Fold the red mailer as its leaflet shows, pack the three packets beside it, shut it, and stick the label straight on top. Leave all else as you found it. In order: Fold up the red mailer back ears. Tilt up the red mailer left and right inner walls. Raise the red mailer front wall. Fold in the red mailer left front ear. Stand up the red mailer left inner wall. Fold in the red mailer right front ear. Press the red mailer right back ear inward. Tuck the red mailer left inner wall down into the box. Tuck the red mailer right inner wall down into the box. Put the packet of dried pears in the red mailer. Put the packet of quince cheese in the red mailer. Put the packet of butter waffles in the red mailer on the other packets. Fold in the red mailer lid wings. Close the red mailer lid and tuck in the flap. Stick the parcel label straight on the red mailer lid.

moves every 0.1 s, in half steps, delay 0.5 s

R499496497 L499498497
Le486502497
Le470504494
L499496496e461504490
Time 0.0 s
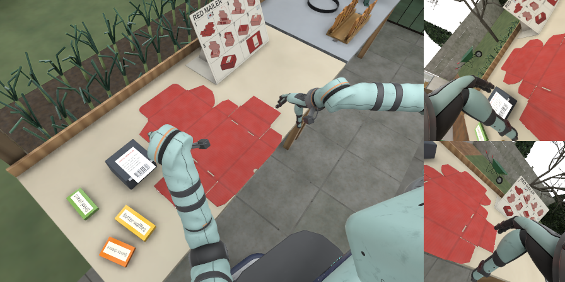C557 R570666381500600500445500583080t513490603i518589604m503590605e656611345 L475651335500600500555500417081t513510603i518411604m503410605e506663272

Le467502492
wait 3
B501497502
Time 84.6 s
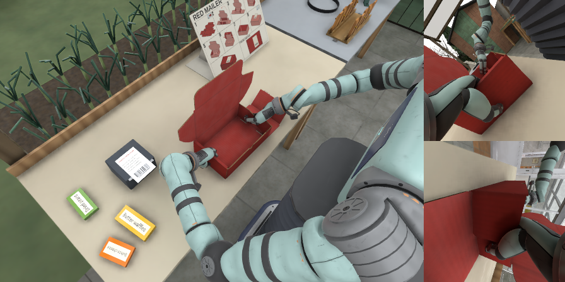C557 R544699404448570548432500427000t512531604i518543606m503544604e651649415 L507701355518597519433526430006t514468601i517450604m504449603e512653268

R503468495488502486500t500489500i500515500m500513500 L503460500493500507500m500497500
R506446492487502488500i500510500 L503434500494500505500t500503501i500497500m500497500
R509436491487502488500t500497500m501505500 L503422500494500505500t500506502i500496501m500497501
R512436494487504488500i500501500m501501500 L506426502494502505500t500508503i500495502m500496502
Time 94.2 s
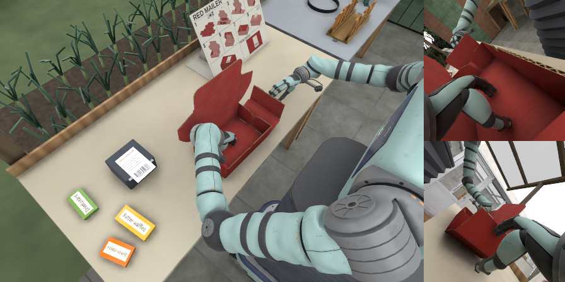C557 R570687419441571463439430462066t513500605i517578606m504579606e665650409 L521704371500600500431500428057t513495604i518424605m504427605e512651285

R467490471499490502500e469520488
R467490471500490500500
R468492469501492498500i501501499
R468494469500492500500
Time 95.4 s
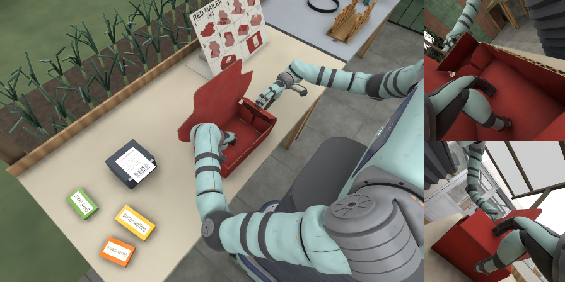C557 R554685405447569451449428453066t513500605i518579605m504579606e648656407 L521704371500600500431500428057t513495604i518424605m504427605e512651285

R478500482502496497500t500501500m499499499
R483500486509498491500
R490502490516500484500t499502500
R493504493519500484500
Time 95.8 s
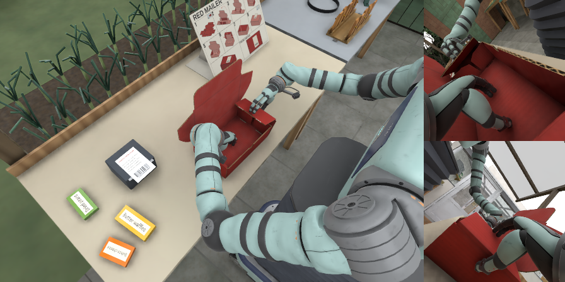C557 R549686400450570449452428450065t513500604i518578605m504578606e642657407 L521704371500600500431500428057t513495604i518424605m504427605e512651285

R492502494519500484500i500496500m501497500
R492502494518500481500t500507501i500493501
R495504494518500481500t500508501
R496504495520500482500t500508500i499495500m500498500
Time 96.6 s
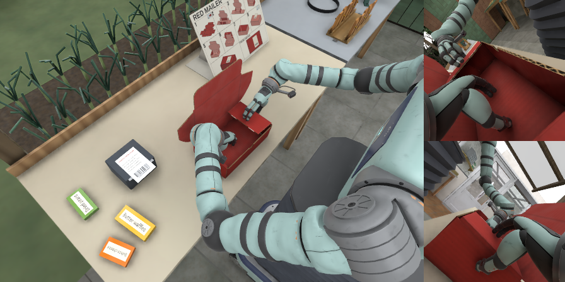C557 R544688397466586463441450437059t513503605i518574605m504575605e640652412 L521704371500600500431500428057t513495604i518424605m504427605e512651285

R497514498513500489500t500505500i500494500m500497500e486486512
R498516499511500488500t500506500i500494500m500497500
R500516500510500490500m500497500
R500516500510500490500t500506500i500496500m500497500
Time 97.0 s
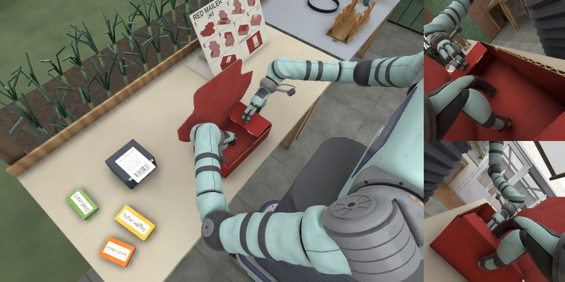C557 R544690397477594476436467431053t513507605i518572605m504574605e638648416 L521704371500600500431500428057t513495604i518424605m504427605e512651285

R500516500511500491500t500506500i500496500m500497500
R500516503511500491500t500506499i500496500m500496500
R503514502510500490500t500507499i500495500m500496500
R504512505510500490500t501508498i500494499m500495499
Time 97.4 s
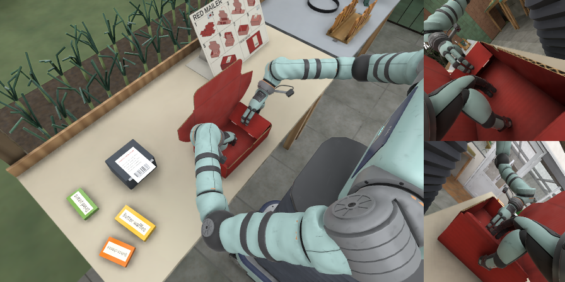C557 R545694397487598486433480428044t513511605i518566605m504569605e635646418 L521704371500600500431500428057t513495604i518424605m504427605e512651285

R505514506510500490500t501508499i500493499m500495499
R507512507t501508499i500493499m500495500
R509510509t500507499i499492499m500496500
R507508507493500507500t500507499i499490498m500495499
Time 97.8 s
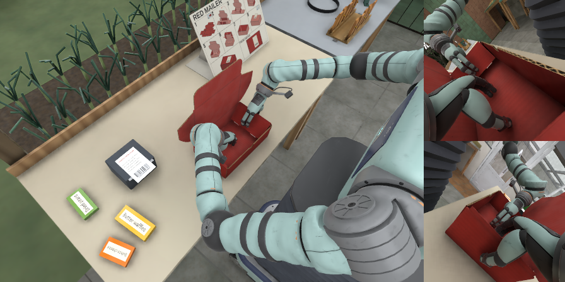C557 R545697398494600494432491427034t512517604i518562605m504565605e633644419 L521704371500600500431500428057t513495604i518424605m504427605e512651285

R507504507483500517500t500507499i500488498m500494499
R505500506479500519500t500507498i500488497m500494498
R505498506478500521500t500507498i500486496m500493498
R505496506476500522500t501508498i499485496m500493498
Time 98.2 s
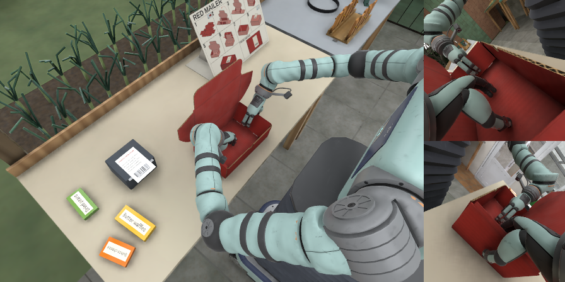C557 R547699399498600498432497427023t513524603i518559605m504561605e632644420 L521704371500600500431500428057t513495604i518424605m504426605e512651285

R505494506478500521500t501509498m500492498
R504492505478500521500i499484495
R504492505479502522500t501510497m500492497
R504492505487502515500t501512496i500484494
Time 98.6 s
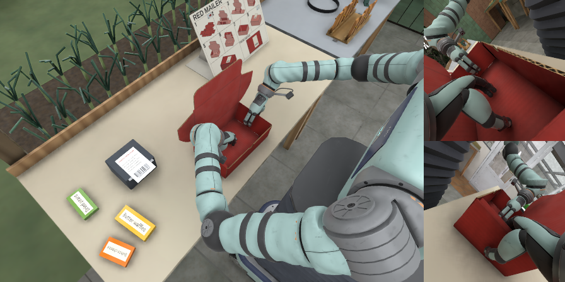C557 R547700400484597483434477429017t513528602i518557605m504558605e637648416 L521704371500600500431500428057t513495604i518424605m504426605e512651285

Rt501515495
Rt502517494i499484494
Rt502518493
hold
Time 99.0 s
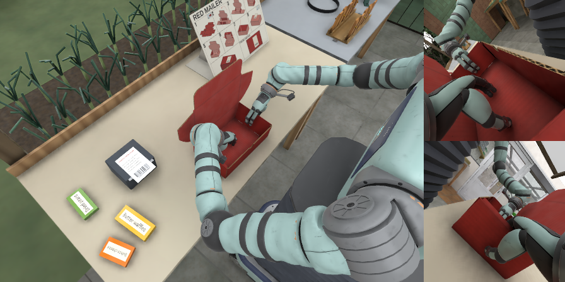C557 R547699400472591470438459433016t513527603i517556605m503556605e640652412 L521704371500600500431500428057t513495604i518424605m504426605e512651285

Rt502519493i500483494m500493497
R504496505t502520492m500492496
R505504506t502519493i500484494
R508512506494498505500t501516495i499486495m501493497
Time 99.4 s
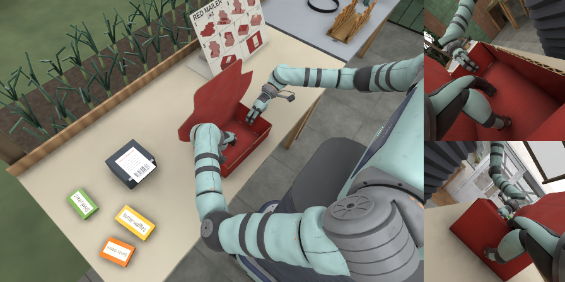C557 R547699400470590468439456435016t513527603i518555605m503556605e640653412 L521704371500600500431500428057t513494604i518424605m504425605e512651285

R508516506t501515495i499487495m501494497
R508522506496498502500t502516495i499488496m500495498
R508524506500498500500t502515495m500495498
R506526505503500500500t502513496i499488497
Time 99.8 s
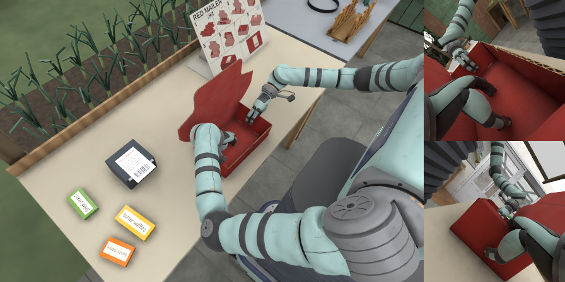C557 R547699400470590468439456434015t513527603i518555605m503555605e640653412 L521704371500600500431500428057t513494604i518424605m504425605e512651285

R505528503505500496500m500495498
R505530503505498494500
R503534502503498495500
R503536502505498496500t501509497i499492498m500499500
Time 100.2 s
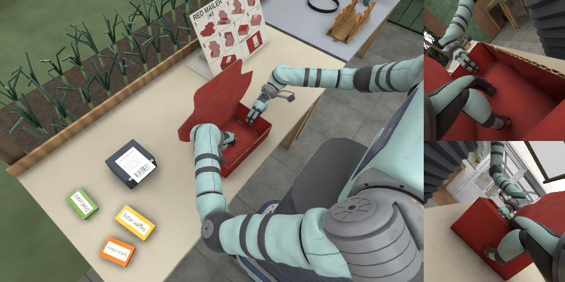C557 R548700400471591469438458434015t513528602i518556604m503556605e639652412 L521704370499600501431500428056t512493604i518424605m503424605e512651285

R502538501506498495500
R502538501503498495500
R500538500501498498500t501506499
hold
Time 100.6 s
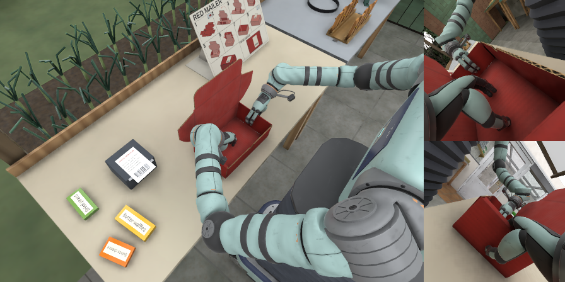C557 R548701400477594475436466431009t513531602i518552604m503553603e639650414 L521704370499600501431500428056t512493604i518425605m503425605e512651285

hold
R501536498498500499500t502508498i500491497m500498499
R501536498501500498500t502512496i500489496m500497499
R500536500502498497500
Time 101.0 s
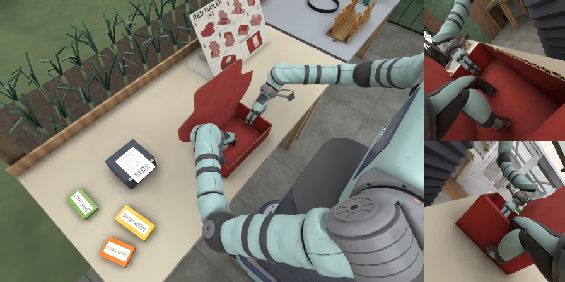C557 R548701401481596480434473430006t513533600i517552604m503553603e638649415 L521704370499600501431500428056t511494604i518425605m503425605e512651285

R500536497502498497500t502512496i500489496
hold
R500534497501498498500
hold
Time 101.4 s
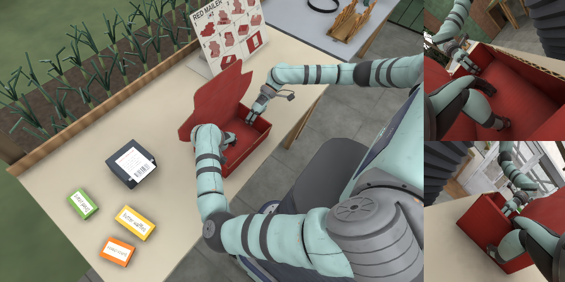C557 R548702401482597482434475429005t513534600i517551603m503552603e638649415 L521704370499600501431500428056t511494604i518425605m503425605e512651285

hold
R500526497495500504500t502513496i500487496m501496499
R501520498489500509500t503515495i500486495
R500512500486498512500t503515494m500496499
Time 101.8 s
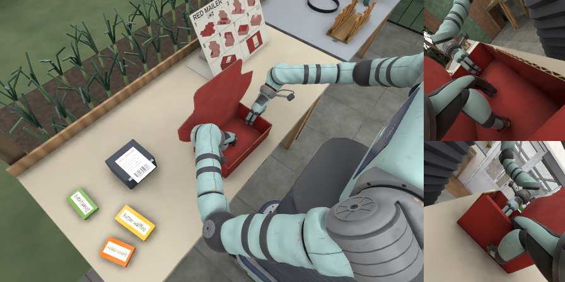C557 R548702401484597484434477429004t513535599i517551603m503552603e637649416 L522704370499600501431500428056t511494604i518425605m503425605e512651285

R502506501485498514500t503517493
R503500502481498516500
R505494504480498518500
R506488505478498521500
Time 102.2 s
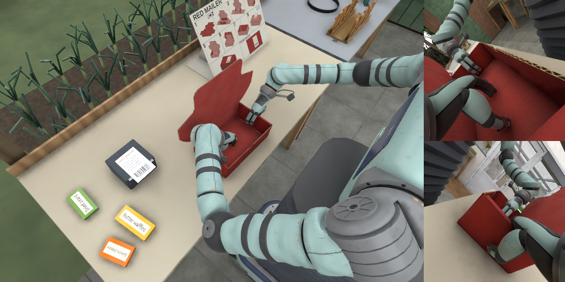C557 R548702401482597481434474430004t513534600i518550603m504551603e638649415 L521704370500600501431500428056t511494604i518425605m503425605e512651285

R506484505475498521500
R506486505480498518500t504523490
R505488504
hold
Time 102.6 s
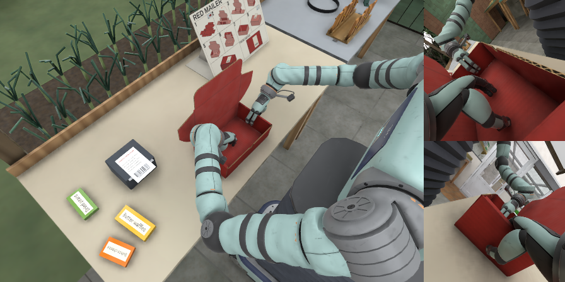C557 R548701400477594476436466431006t513530601i518549603m503550603e639651414 L521704370500600501431500428056t512493604i518424605m504424605e512651285

hold
hold
R506498505t503522491i499491497m500500499
R508506506t503520493i499492498
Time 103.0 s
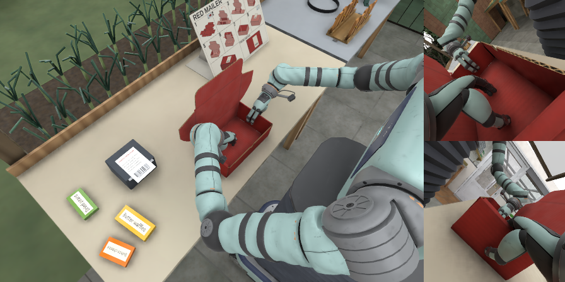C557 R548700400472591471438459433010t512527602i518550603m503550603e640652412 L521704371500600500431500428055t513491604i518425605m504423605e512651285

R508512506t503518494i499492498m501500500
R508516506490498507500t503517494i499491497
R506520505495498504500t502515495m500498499
R506522505499498502500t502514496
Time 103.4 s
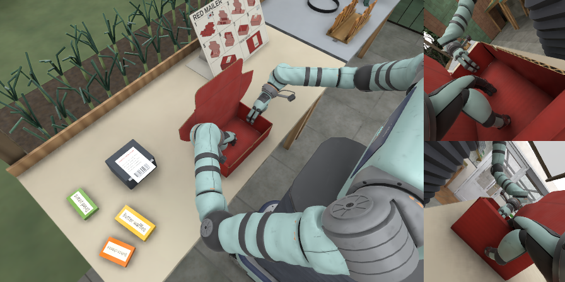C557 R548700400471591470438459433011t513527602i518550603m503551604e640652412 L521704371500600500431500428055t513491604i518425605m504423605e512651285

R505524503500498500500t502513497i500491498
R503526502501498498500t502512497
R503528502502498497500t502511497
R502532501502498497500
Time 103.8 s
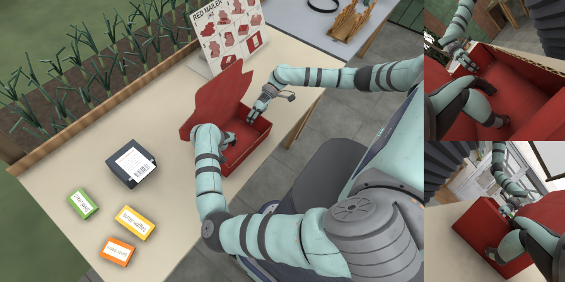C557 R548700401472592472437461433012t512528602i518553604m504553604e640652412 L521704370500600501431500428054t512490604i518425605m503422605e512651285

R501534498502498497500
R501536498503498495500
hold
Rt502506499i499494498
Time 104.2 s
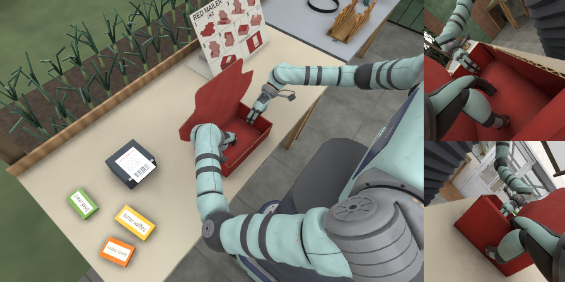C557 R548701401477595478435468431008t513531601i518551603m503552603e639650414 L521704370499600501431500428055t512491604i518425605m503423605e512651285

hold
hold
R500534497498498499500
R500536497500498497500
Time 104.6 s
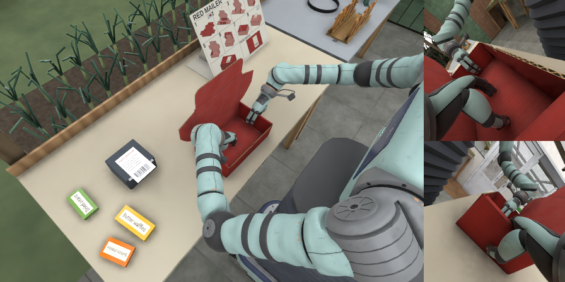C557 R549702401481596481434473430006t513533600i518551604m503552603e638649415 L522704371499600501431500428055t512491604i518425605m503424605e513651285

R500536497502498497500
hold
R500532497501500498500
R500532497502500497500
hold
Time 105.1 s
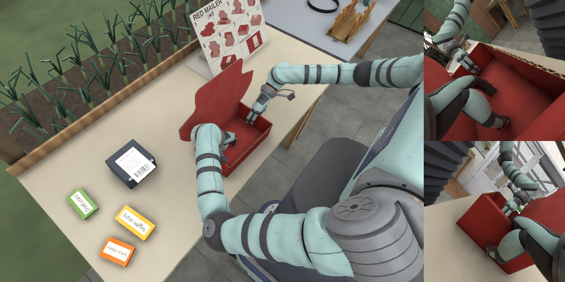C557 R549702401482597481434474429006t513532601i517551603m503552603e638649415 L522704371499600501431500428055t512491604i518425605m503424605e512651285

hold
R500524497496498502500t502510497i500491497
R500518500493498507500t503517493i500487495m500496498
R500512500490500510500t503518492i500486495m501495498
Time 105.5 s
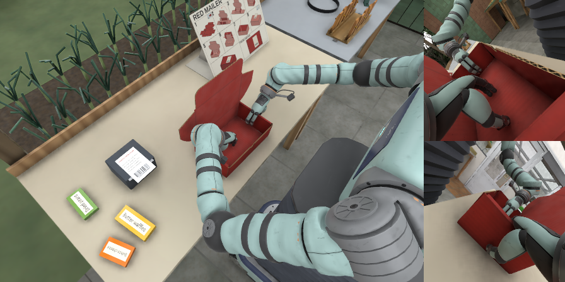C557 R549703401484597484434477429006t513533601i517551603m503552603e638649415 L522704371499600501431500428055t512491604i518425605m503424605e512651285

R502508501489500509500
R503502502486498512500
R503496502484498516500
R505492504481498516500
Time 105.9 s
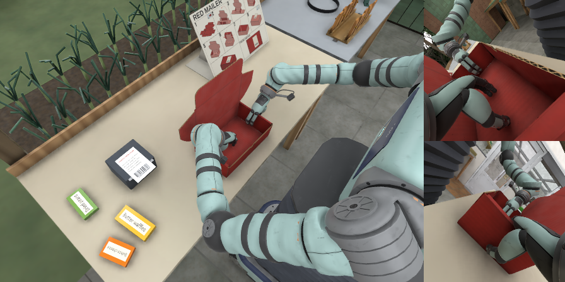C557 R549702401482597481435474429006t513532601i517550603m503552603e638650415 L522704371499600501431500428055t512491604i518425605m503424605e512651285

R506486505480498518500t503522490i499490496m499500500
R506482505479498519500
R506480505479498519500
R505480503481498516500
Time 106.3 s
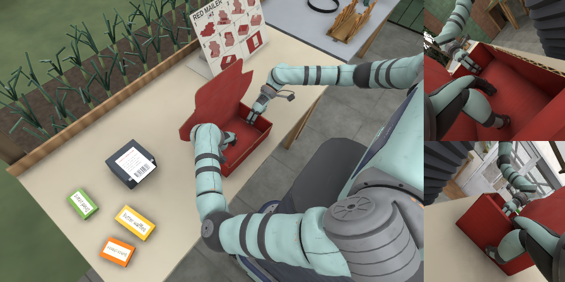C557 R548702401478595478435469430006t513529602i518547603m504549602e639651414 L521704371500600501431500428054t513490604i518425605m504422605e512651285

hold
hold
hold
R506494505t503525490i499491496
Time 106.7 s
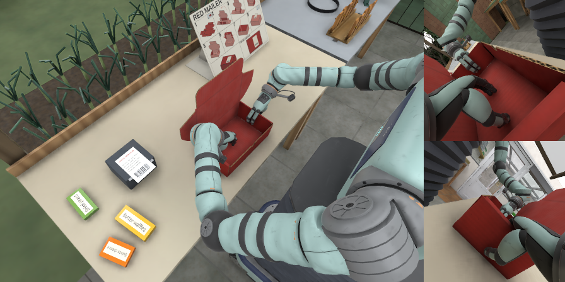C557 R548701401473592472437461433011t512525603i518548603m503550603e640652412 L521704371500600500431500428053t514488604i518425605m504421605e512651285

R508502506t503522492i499492497m501500500
R508508506t503520493i500493497
R507512507493498507500t503519494i500493498e496504495
R505516506495498504500t503518494m500499500
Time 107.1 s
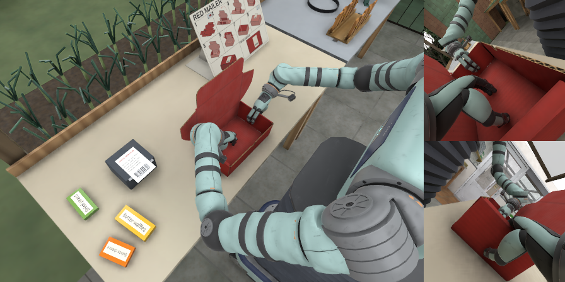C557 R548700401472591470438458433012t512524603i518548603m503550603e640652412 L521704371500600501431500428052t514488604i518425605m504421605e512651285

R506518505497498500500t502517495i500493498m499500500
R505520503501498498500t502516495
R503522502502498497500t502514496
R503524502502498497500
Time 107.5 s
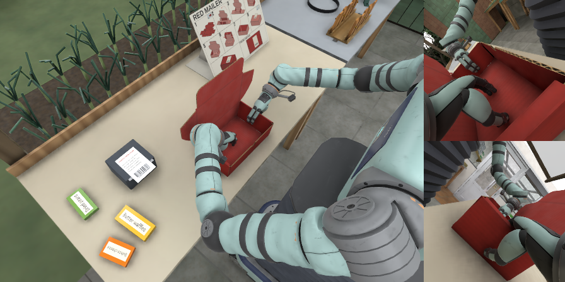C557 R549701401472591471438459433013t512525603i517551603m504551603e640652412 L521704371500600501431500428051t513486604i518425605m503421605e512651285

R502526501502498497500
R501530498503498495500m501500500
R501532498505498496500t502510497
hold
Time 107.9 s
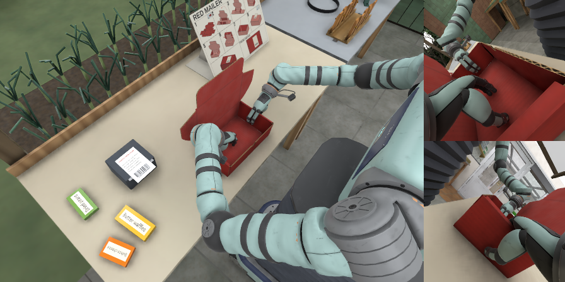C557 R549702402477594476436466431010t512528602i518550603m503552603e639650414 L522704371500600501431500428051t512487604i518425605m503421605e513651285

hold
R500530497498500499500t502511496i499492497m500498499
R500532497501500498500t502515495i499490497m500497499
R500532497502498497500i499489497
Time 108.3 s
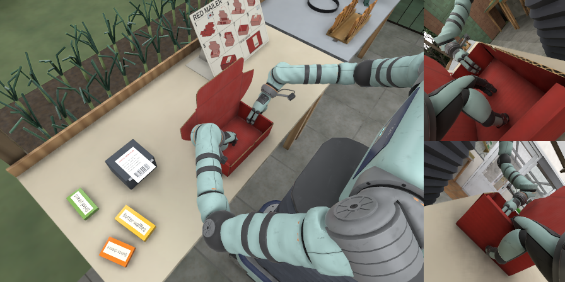C557 R549702402481596480435473429008t512531601i518551603m504552603e638649415 L522704371499600501431500428052t512488604i518425605m503422605e513651285

R498534496502498497500t503515495
R498536496502498497500
R498536496502500497500
R498536496502500497500
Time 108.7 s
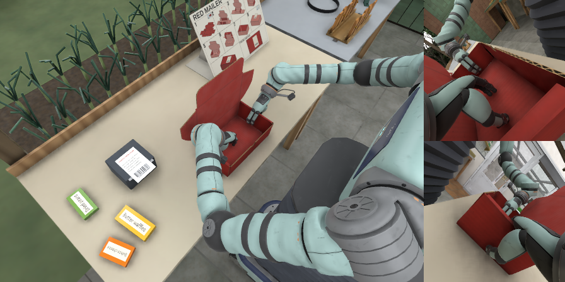C557 R549703402482597481434474429007t512531601i517551603m504552603e638649415 L522704371499600501431500428052t512488604i518425605m503422605e513651285

hold
hold
R500536497t504519491i500485494m500495498
Rt504520490i500484493m500494498
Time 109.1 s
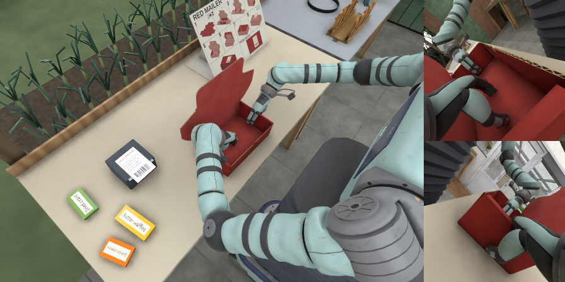C557 R549703402483597483434476429007t512532601i517551604m504553603e638648416 L522704371499600501431500428052t512488604i518425605m503423605e513651285

R501538498t504520490
R502538501
hold
R503538502
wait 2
R502536501502498497500t503514494i501487495m500496498
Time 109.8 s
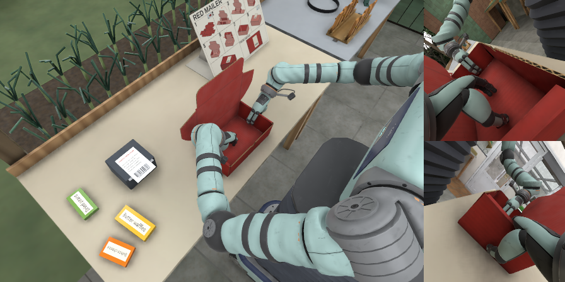C557 R550703402484597483434477429006t512533601i516551604m504552603e638648416 L522704371499600501431500428052t512488604i518425605m503422605e513651285

R501536498t502510497i501490497m500498499
R501536498503500495500t502507498i500492497
R500536497507500493500t502505499i499493498m500499500
R500536497509500491500t501504499i500494498m500499500
R500536497509500491500t501503500i500494499
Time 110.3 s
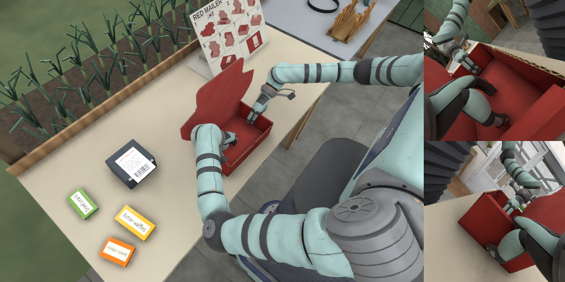C557 R550703402485598484434478428006t512534600i517552604m504553604e638648416 L522704371499600501431500428051t511487604i518425605m503422605e513651285

R498538496509498491500t501502500i500495499m500499500
R498538496509498491500t501501500
Rm500499500
Rt501503500i500492499m500497500
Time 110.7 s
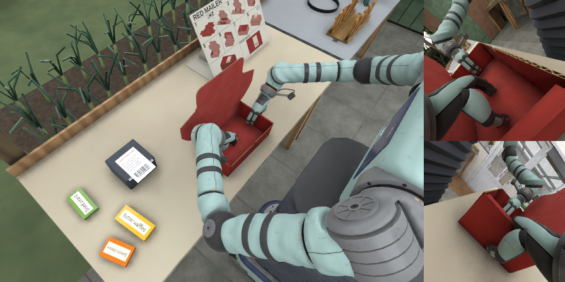C557 R550703402487598487433481428007t513533601i517553604m504554604e637647417 L522704371499600501431500428052t512488604i518425605m503423605e513651285

hold
hold
R498520496501500496500i500493498
R498502496497500500500t501502499i500495498
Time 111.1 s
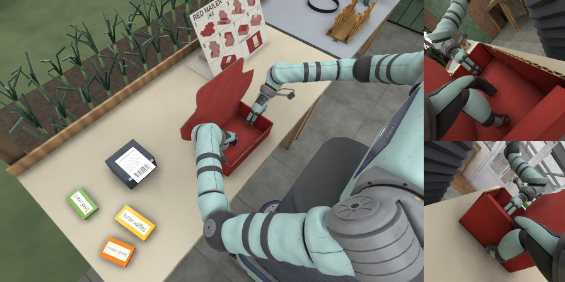C557 R550703402489599489433484427008t513533601i517553604m504554604e637646418 L522704371499600501431500428052t512488604i518425605m503423605e513651285

R498492496496500502500t500501500i500498500m500499500
R496484495497500505500t500500499i500502501m500501500
R496482495t501500500i500504501m500503501
R498484496t501500499i500503500m500504500
R498488499t500499500i500503500m500503500
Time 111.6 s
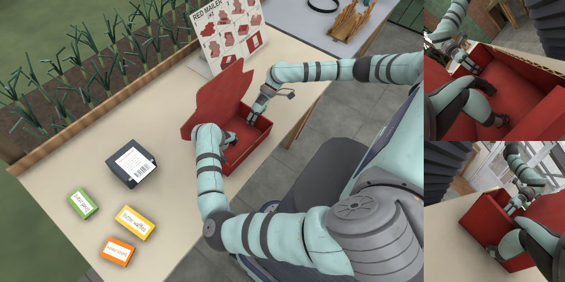C557 R550702402488598487433482428007t512532602i518552605m504553604e638647417 L522704371500600501431500428052t513488604i518425605m504423605e512651285

R498490499t500495500i500505499m500505499
Rt500491501i500505499m500506500
Ri500504499m500506500
Rt500493502i499502500
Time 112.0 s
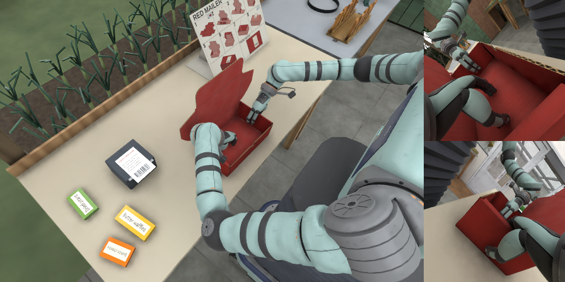C557 R549699402485598485434479428014t513529603i518556606m504556605e639646418 L521704371500600500431500428052t513489604i518425605m504424605e512651285

Rt500496501m500500501
hold
Rt500502500i500501500m500499500
R500500500497500500500t500505500
